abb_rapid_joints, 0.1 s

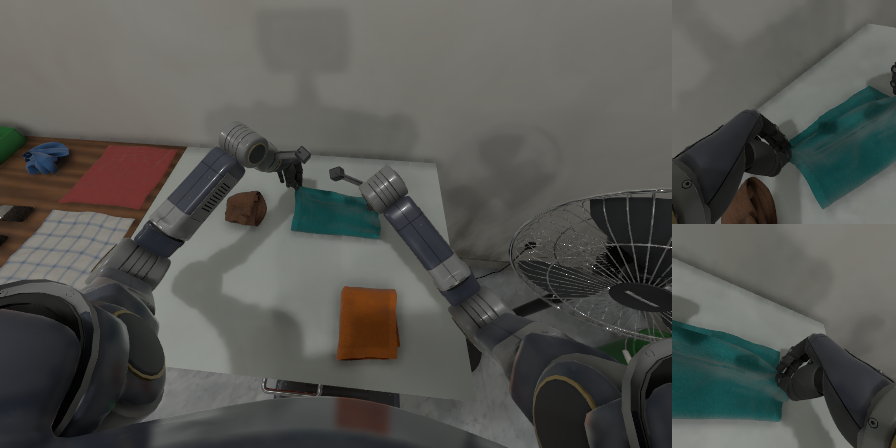R joints 11 34 -51 94 -2 -92 61, 525 -55 879, 3 10 -99, 95 -33 -1, 0, tips 16 44 122, 20 60 126, 4 55 125, -13 51 121, -28 53 110. L joints 43 53 -68 91 42 -75 29, 557 155 908, -9 -12 -99, -99 14 8, 0, tips 15 -45 122, 19 -57 125, 4 -53 123, -13 -50 122, -28 -52 109. Torso joints 583. Base. Head 5 57. Camera 104 7 1431, 54 5 -84, 9 -100 0
T_ROB_R: MoveAbsJ [11.3,33.9,-51.4,94.2,-2.5,-92.1,61.0], vmax, fine, tool0;
T_ROB_R: g_MoveTo 0.0;
T_ROB_R: Set_thumb [16.3,43.6,122.3];
T_ROB_R: Set_index [20.4,59.8,125.7];
T_ROB_R: Set_middle [3.8,55.5,124.7];
T_ROB_R: Set_ring [-13.0,51.0,121.2];
T_ROB_R: Set_little [-27.8,53.3,109.5];
T_ROB_L: MoveAbsJ [42.6,52.6,-67.9,90.9,42.2,-75.5,29.0], vmax, fine, tool0;
T_ROB_L: g_MoveTo 0.0;
T_ROB_L: Set_thumb [14.9,-44.8,121.8];
T_ROB_L: Set_index [18.7,-56.6,125.4];
T_ROB_L: Set_middle [4.0,-53.0,123.3];
T_ROB_L: Set_ring [-12.7,-50.1,121.9];
T_ROB_L: Set_little [-28.0,-52.3,109.4];
Set_torso [583.4];
Set_base [0.0,0.0,0.0];
Set_head [4.9,56.9];

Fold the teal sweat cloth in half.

T_ROB_R: MoveAbsJ [10.6,34.5,-50.6,91.0,-1.7,-90.2,61.3], vmax, fine, tool0;
T_ROB_R: Set_thumb [18.3,61.9,113.9];
T_ROB_R: Set_index [19.8,44.2,119.8];
T_ROB_R: Set_middle [4.3,49.4,121.8];
T_ROB_R: Set_ring [-13.0,50.9,121.2];
T_ROB_L: MoveAbsJ [39.8,53.7,-67.2,85.5,43.3,-74.2,27.5], vmax, fine, tool0;
T_ROB_L: Set_thumb [18.1,-64.1,112.7];
T_ROB_L: Set_index [19.5,-40.5,119.1];
T_ROB_L: Set_middle [4.4,-48.7,121.4];
T_ROB_L: Set_ring [-12.7,-50.9,121.9];
T_ROB_L: Set_little [-27.9,-52.2,109.4];
